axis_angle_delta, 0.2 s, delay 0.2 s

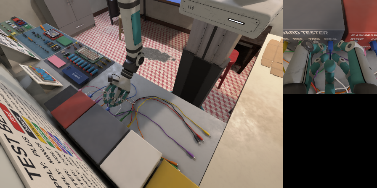R 601 -124 114, 78 9 -62, -42 -65 -63, 25, tips 0 -29 147, 27 -9 146, 8 9 147, 12 -17 93, -11 -4 146. Base. Camera 733 250 669, -40 -45 -80, -72 70 -3

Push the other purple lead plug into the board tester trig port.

position: -4.4 2.3 2.3; rotation: 0.08 -0.03 1.00 4.8; gripper: 2.5; thumb: 0.0 0.0 0.0; index: 0.0 0.0 0.0; middle: 0.0 0.0 -0.1; ring: 0.0 0.0 0.0; little: -0.1 0.0 0.0
base: 0.0 0.0 0.0
